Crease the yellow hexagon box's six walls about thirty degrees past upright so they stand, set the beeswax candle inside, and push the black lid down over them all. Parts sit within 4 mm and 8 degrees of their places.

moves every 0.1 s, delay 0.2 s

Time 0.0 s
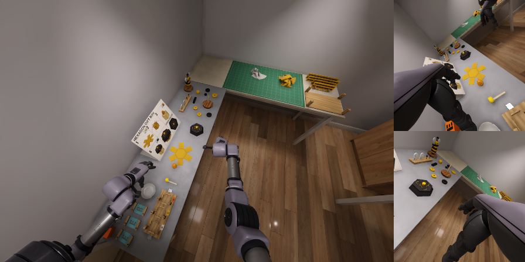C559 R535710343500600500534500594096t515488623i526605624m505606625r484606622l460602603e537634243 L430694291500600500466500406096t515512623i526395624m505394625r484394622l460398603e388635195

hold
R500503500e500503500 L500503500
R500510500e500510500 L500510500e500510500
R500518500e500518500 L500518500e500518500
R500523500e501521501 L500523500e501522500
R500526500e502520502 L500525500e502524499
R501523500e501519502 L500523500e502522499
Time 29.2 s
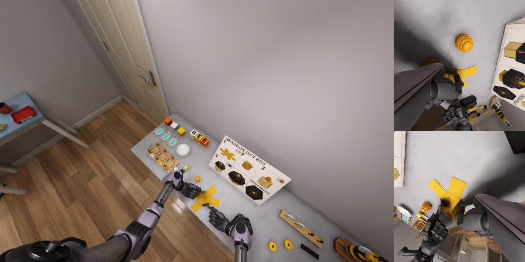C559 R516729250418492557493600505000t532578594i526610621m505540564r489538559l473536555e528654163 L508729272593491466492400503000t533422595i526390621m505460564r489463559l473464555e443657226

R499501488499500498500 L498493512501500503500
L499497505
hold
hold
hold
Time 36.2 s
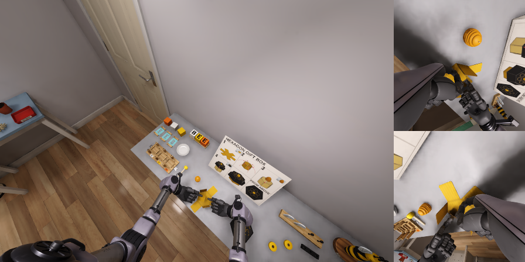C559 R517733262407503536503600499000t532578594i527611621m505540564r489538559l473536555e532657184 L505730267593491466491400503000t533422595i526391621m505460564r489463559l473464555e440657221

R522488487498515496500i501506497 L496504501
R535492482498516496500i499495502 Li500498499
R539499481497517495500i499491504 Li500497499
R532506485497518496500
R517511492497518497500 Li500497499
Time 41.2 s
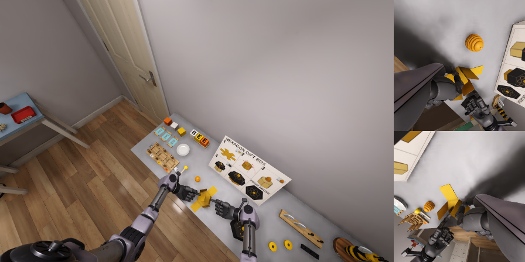C559 R524729260409491540492600504000t532578594i526610621m505540564r489538559l473536555e540657179 L501729269593492465492400503000t533422595i527387620m505460564r489463559l473464555e437657222

R490500486500515500500 L507500506
R490500487500509500500 L508499506i500501500
R490500488 L509500505
R490500490 L510500503
R489500491 L510500502
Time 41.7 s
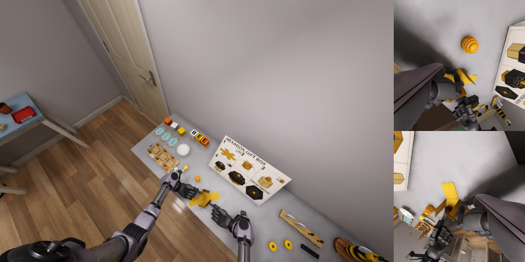C559 R519729253418492557493600505000t532578594i526610621m505540564r489538559l473536555e531655166 L505729272593491465492400503000t533422595i526390621m505460564r489463559l473464555e440657225

R490500493 L508500500
R492500494 L506499501
R496500490499501499500 L502495507500500502500
R499500487499501498500 L498492513501500503500
R500501490499500498500 L498494510501500502500
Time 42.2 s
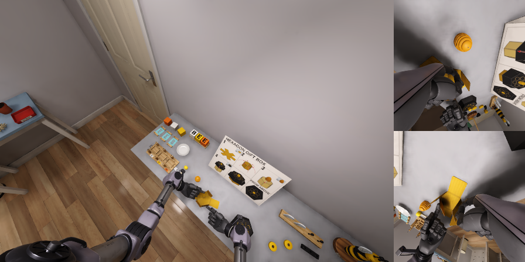C559 R515729249419493558494600504000t532578594i526610621m505540564r489538559l473536555e527653162 L508728274594493465493400503000t533422595i526390621m505460564r489463559l473464555e443657226

hold
R500500499
L500500501
hold
R501499498500499500500 L501490500500503500500
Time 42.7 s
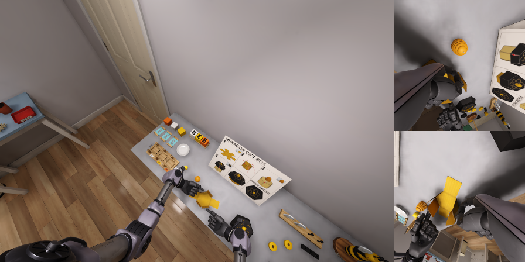C559 R515729246419495558496600503000t532578594i526610621m505540564r489538559l473536555e526653160 L508727276594494465495400502000t533422595i526390621m505460564r489463559l473464555e443657226

R504498494499498499500 L504472498500509500500
R507497492499497499500 L506469493500513500500
R511497493500496499500 L505483485500514500500
R515498496500496499500 L503498484500512500500
R518499500499497499500 L502507491
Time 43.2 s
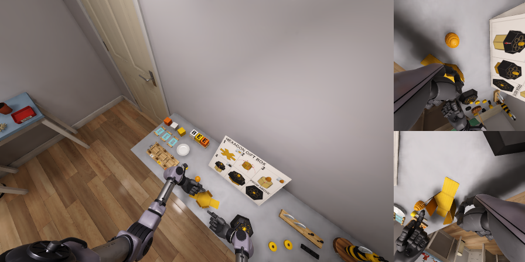C559 R518728243416496554497600502000t532578594i526610621m505540564r489538559l473536555e529652158 L509717273587495451496400502000t533422595i526390621m505460564r489463559l473464555e446657225

R519500505499498499500 L500507504
R518500507500497499500 L498504515
R517500511 L497498517
R515501514500498499500 L498492510i500496499
R512501514499497499500 L497492506500497501500
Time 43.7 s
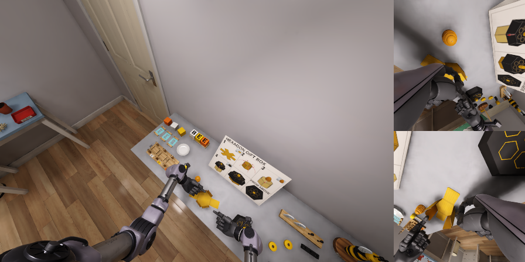C559 R527728246414498550499600502000t532578594i526610621m505540564r489538559l473536555e537654161 L509718275584495446496400502000t533422595i526391622m505460564r489463559l473464555e447656230

R509501517 L494495511500492502500
R505501520499498499500 L488500516500488503500
R500501520499497499500 L482503517501485504500
R495500517500497499500 L476507511501483505500
R489501512500497499500 L468511503501483505500
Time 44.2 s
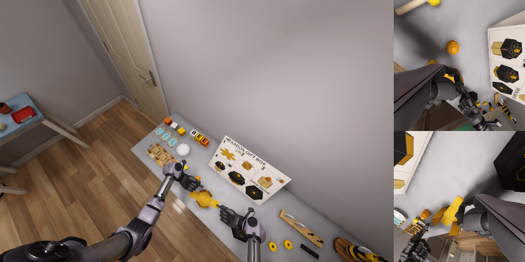C559 R531729255411500546500600500000t532578594i526610621m505540564r489538559l473536555e541656171 L504717282592499461500400501000t533422595i526389621m505460564r489463559l473464555e441657227

R485502508499497499500 L464515493501483505500
R483501507499498499500 L467518485501483505500
R485502505500498499500 L476519480501483505500
R486502504500497499500 L484518478501482505500
R488502505 L492514483501483504500
